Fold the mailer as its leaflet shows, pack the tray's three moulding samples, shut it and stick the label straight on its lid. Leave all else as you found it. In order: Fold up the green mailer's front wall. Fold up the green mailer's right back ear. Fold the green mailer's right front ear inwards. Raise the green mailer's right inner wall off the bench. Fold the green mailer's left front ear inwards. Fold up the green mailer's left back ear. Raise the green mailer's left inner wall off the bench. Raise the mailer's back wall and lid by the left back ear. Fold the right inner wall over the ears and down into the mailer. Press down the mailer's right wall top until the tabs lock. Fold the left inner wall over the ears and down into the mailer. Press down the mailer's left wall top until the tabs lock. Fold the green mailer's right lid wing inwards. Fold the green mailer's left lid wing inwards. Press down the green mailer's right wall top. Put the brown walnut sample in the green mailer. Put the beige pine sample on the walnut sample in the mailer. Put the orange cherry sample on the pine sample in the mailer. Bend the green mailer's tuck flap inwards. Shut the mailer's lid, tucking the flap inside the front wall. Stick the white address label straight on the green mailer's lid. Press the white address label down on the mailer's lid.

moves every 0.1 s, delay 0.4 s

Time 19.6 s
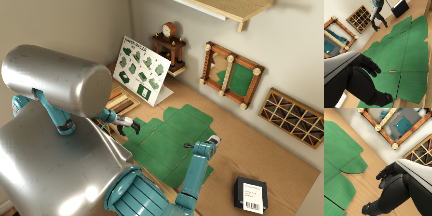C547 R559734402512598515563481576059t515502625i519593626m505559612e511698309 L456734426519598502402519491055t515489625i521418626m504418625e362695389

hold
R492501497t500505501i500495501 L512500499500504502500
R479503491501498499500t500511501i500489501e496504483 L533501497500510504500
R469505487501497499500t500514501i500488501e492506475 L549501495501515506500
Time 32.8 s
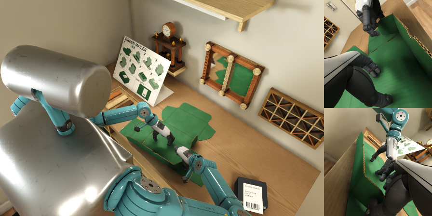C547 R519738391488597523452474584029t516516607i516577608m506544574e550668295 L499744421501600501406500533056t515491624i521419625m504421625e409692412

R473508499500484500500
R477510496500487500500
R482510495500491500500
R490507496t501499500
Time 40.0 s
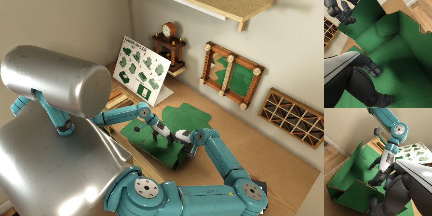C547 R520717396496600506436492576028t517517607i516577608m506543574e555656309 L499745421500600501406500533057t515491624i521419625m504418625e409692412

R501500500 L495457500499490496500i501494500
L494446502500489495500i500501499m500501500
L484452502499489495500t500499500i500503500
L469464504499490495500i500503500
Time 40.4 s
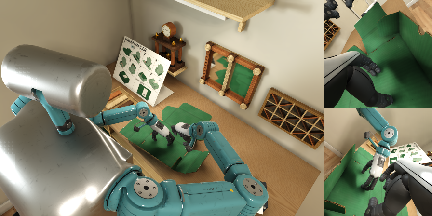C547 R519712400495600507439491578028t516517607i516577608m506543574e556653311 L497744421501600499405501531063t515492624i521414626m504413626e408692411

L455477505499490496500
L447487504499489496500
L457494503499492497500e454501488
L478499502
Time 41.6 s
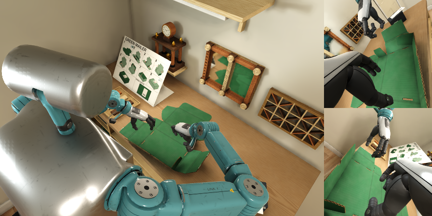C547 R519711400495600507438491578029t516516607i516577608m506543574e556653311 L475718423514599499401514503063t515492625i521414626m504414626e378694409

hold
R500501500
hold
hold
Rt501498504i500503505m500500504
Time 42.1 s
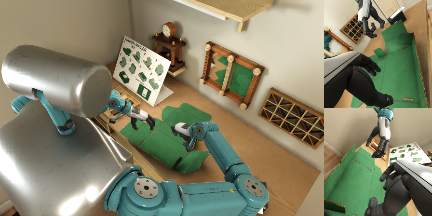C547 R518711400495600507439491578029t516516607i516577608m506543574e556653311 L475718423514599499401514503063t515492625i521414626m504414626e378694409

Rt503491512i501512514m499503520
Rt499482516i502522515m498524541
Rt498477512i504523509m498555544
Rt499481505i505513503m499552528
Rt500490499m500537508
Rt499496499i502501500m500518500
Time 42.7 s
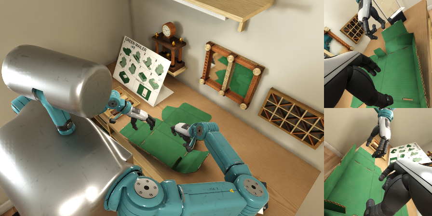C547 R518712400495600507438491578039t518510615i516587619m506544588e556653311 L475718423514599499401514503063t515492625i521414626m504414626e378694409

hold
Rt499499500
Rm500501500 Lm500501500
Lt500504500i498496500m500510497
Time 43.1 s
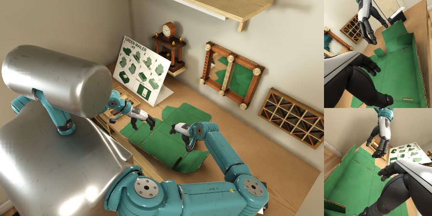C547 R518712400495600507438491578096t516489623i521605624m504600626e556653311 L475718423514599499401514503063t515492625i521414626m504414626e378694409

Lt500511500i497488500m500527485
Lt500517499i495484499m501536467
Lt500516498i495486498m502530456
Li497492498m502515467
hold
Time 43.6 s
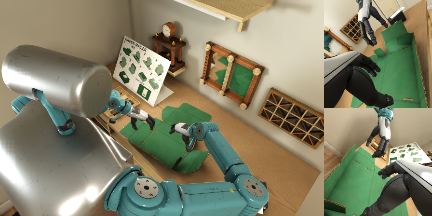C547 R518712400495600507438491578096t515488623i521606624m504607626e556653311 L475718423514599499401514503062t515494625i520412626m504421624e378694409

Lm500501494
hold
R498501502t500509501i500496501m500495499 L498501499t500491501i500504501
R495504506t500515501i500490501m500490499 L493504496500499499500t500485502i500509502
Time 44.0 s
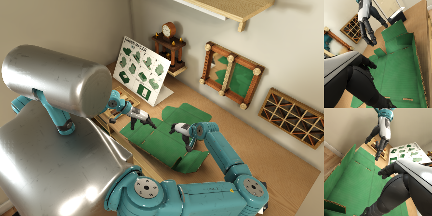C547 R518712400495600507438491578096t515488623i521606624m504607626e556653311 L475718423514599499401514503070t515511623i515395624m506456578e378694409

R491508510499500499500t500515501i500488501m500488500 L489506494500498498500t500485499i500512501
R489509511499501499500t500513500i500488500m500487500 L487506493500497498500t500488492i500508499
R490509511499501499500t500513500i500489500m500487501 L487506493501497498500t500489486i500505498
R490509510499501499500t500513500i500489500m500488500 L488507492501497498500t501490485i500507490
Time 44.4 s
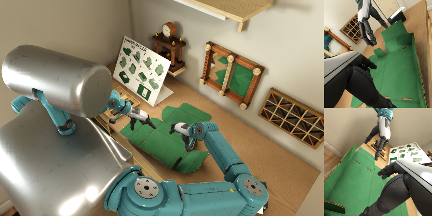C547 R518712400495600507439491578095t515493624i521603625m504603625e556653311 L474718423514599499401514503064t515507624i515399625m506457575e378694409

R490510510499501499500t500507500i500488500m500488500 L488507492t500495491i500512482
R491511510499501499500t500504500i500494500m500495500 L487506493500498499500t500498497i500508491
R493513509499501499500t500502500i500495500m500495500 L487506493500497498500t500493497i500503504m500500498
R494514507499501499500t500503500m500499500 L487507492500497498500t500499498i500500497m500499500
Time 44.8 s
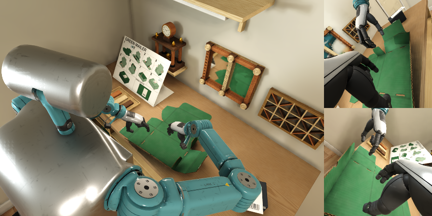C547 R514716405496600505439493579061t515511624i521587626m504587625e554655317 L469721420517599501401517499040t515489614i515411625m506457575e371694404

R495515506t500499500i500499500m500499500 L487507492500498498500t500498501i501504496m500500499
R497515505499501499500t500502500i500497500m500498500 L488507492500498498500t500502500i500496498m500500501
R498516504t500510499i500493499m500496499 L488507493500498498500i500499496
R498517502499501499500t500501500i500499500m500499500e495504506 L489509494500497499500t501497498i500502498m500500499
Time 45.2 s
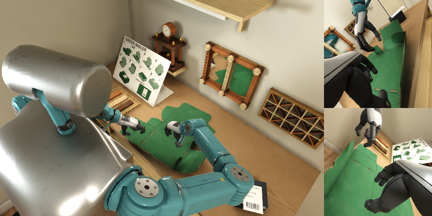C547 R510721409497600504440495580046t515517624i521578626m504578625e551658322 L464724417519598501402520495028t516482607i515420617m506457574e363693399

R499517501 L490511495500497499500t501493498i501508497m500500497
R500516502499501499500 L493513497500497498500t500502500i500500498m500500501
R500517502 L496515500500498498500t500504501m500500502
R499517502499501499500 L500516502500498498500m500500502
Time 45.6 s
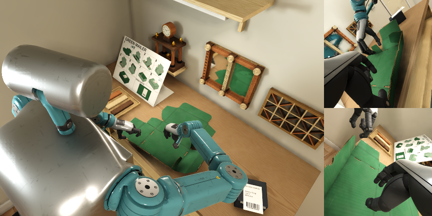C547 R509727410498600502441497581037t515522624i521573625m504575625e548661325 L458727414522598502403522492029t516483607i516421610m506457574e357692393

R500517501 L502515503500498499500
R500517501 L502515503500498499500
R500517501 L502515504
R500517501 L503516504
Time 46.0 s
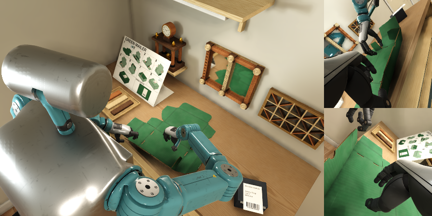C547 R509735411499600501442499581042t515518624i521575626m504576625e546663327 L456732413524597503404525489028t516483607i516423608m506457574e353690389

R500518500 L506512507500502500500
R500518500 L513502515500509500500
R500515500 L519493521500514500500e516494547
R501516498 L523491522500516500500e522493546
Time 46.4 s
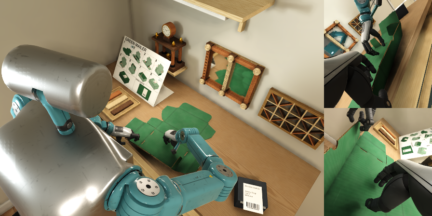C547 R509742411500600500442500582042t515518624i521575626m504576625e543667329 L457739414526597503404526486029t516484607i516422607m506457574e354691388

Rt499503500i500502500 L526492516500517500500t499500500e526495539
L529494509500517500500e530498531
Ri499501500m500499500 L530495500500517500500
Rt499507500i499498500m500498500 L529496491499517500500
